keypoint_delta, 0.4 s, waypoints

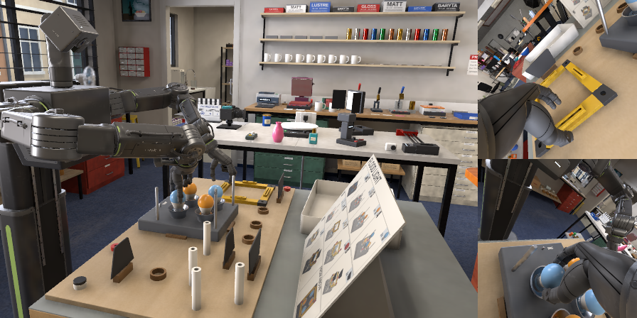R -163 368 958, 0 100 1, -34 -1 94, 46, tips 12 10 104, 20 68 105, 5 68 106, -8 34 55, -18 33 50. L -51 418 1270, 0 100 0, -97 0 26, 50, tips 12 -8 104, 20 -70 105, 5 -70 105, -8 -34 56, -18 -32 50. Base. Camera 476, 1 26 97, 100 -3 0

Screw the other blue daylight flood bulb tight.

R500502501500500499501500499t500500500i500499500m500500500r500500500l500500499 L500500500505500499496500501t500500500i500500500m500500500r500500499l500500500 B500500500
